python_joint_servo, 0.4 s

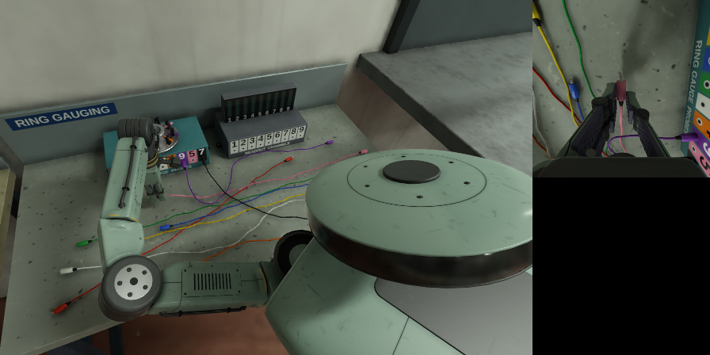R joints -58 111 80 101 -113 -96 -98, 705 27 64, 0 0 -100, 78 -62 0, 13. Torso joints 584. Base. Camera 168 288 792, 34 -55 -76, -80 -60 8
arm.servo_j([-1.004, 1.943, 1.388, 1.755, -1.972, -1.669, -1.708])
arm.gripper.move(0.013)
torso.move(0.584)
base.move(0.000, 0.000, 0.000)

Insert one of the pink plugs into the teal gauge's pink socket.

arm.servo_j([-0.871, 1.917, 1.319, 1.749, -1.961, -1.747, -1.223])
arm.gripper.move(0.000)
torso.move(0.583)
